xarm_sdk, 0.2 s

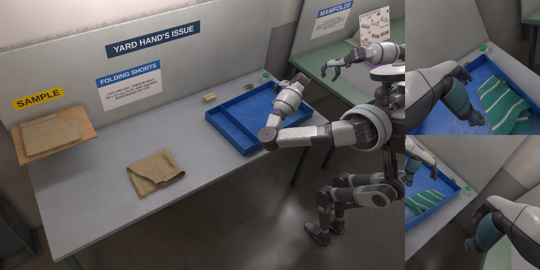R 584 -254 1043, 0 -1 -100, 99 16 -1, 51, tips 21 22 153, 30 94 155, 6 94 155. L 692 63 943, 2 -1 -100, -100 3 -2, 102, tips 21 3 153, 30 -122 155, 6 -119 154. Base. Camera -320 1523 2328, 54 -41 -73, -58 -81 2
right.set_servo_cartesian([584.4, -253.9, 1042.9, -179.7, 0.3, 99.5])
right.set_gripper_position(364)
right.move_thumb(21.4, 22.4, 153.4)
right.move_index(30.0, 93.8, 154.8)
right.move_middle(5.7, 93.8, 154.7)
left.set_servo_cartesian([691.6, 63.0, 943.4, -178.8, -0.6, -92.0])
left.set_gripper_position(732)
left.move_thumb(21.2, 2.6, 153.5)
left.move_index(29.5, -121.8, 154.7)
left.move_middle(5.9, -118.7, 154.4)
base.move(0.0, 0.0, 0.0)

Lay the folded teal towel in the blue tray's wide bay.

right.set_servo_cartesian([600.7, -228.3, 1040.8, -180.2, 0.3, 98.5])
right.set_gripper_position(392)
right.move_thumb(21.4, 20.9, 153.4)
right.move_index(30.1, 95.2, 154.8)
right.move_middle(5.8, 95.1, 154.7)
left.set_servo_cartesian([689.4, 73.3, 967.6, -179.3, -0.4, -92.4])
left.set_gripper_position(678)
left.move_thumb(21.2, -1.3, 153.5)
left.move_index(29.5, -116.7, 154.7)
left.move_middle(5.9, -113.8, 154.4)
